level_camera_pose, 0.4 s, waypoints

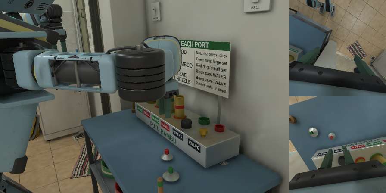R 50 299 740, 0 100 0, -46 0 89, 31. L -450 117 1199, 0 100 1, -66 0 75, 110. Base. Camera 463, -2 30 95, 100 7 0
R513575435500600500454500589031 L387529550500600501434500575110 B500500500

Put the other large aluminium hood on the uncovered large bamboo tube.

R513597399500600499454501589031 L388529550
